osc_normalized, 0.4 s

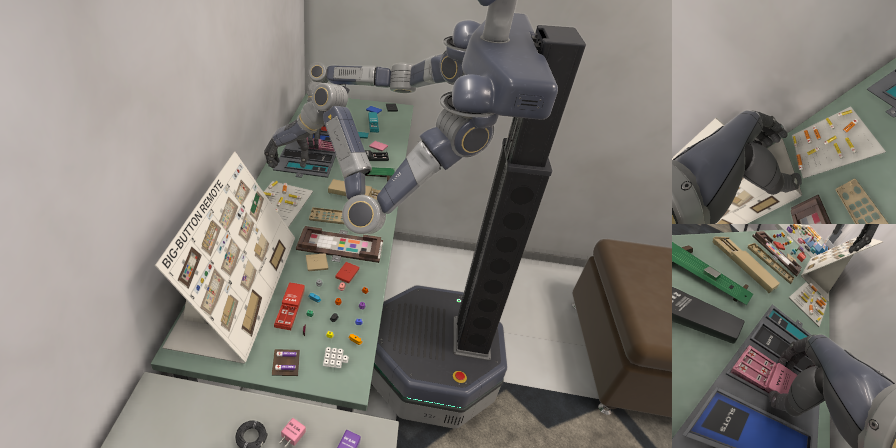R 551 -308 31, -1 2 -100, 1 100 2, 40, tips 16 18 124, 23 74 125, 6 73 125, -10 43 56, -22 42 51. L 533 108 200, 0 1 -100, -100 0 0, 60, tips 15 -9 124, 21 -84 126, 4 -84 125, -12 -85 122, -28 -87 109. Base. Camera 210 1210 915, 13 -76 -63, -98 -19 3

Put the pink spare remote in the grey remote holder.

[0.001, -0.009, 0.036, -0.001, 0.004, -0.005, 0.48, 0.000, 0.000, 0.000, 0.000, 0.000, 0.000, 0.000, 0.000, 0.000, 0.000, 0.000, 0.000, 0.000, 0.000, 0.000, 0.000, 0.001, 0.000, 0.000, 0.000, 0.000, -0.26, 0.000, 0.000, 0.000, 0.000, 0.000, 0.000, 0.000, 0.000, 0.000, 0.000, 0.000, 0.000, 0.000, 0.000, 0.000, 0.000, 0.000, 0.000]
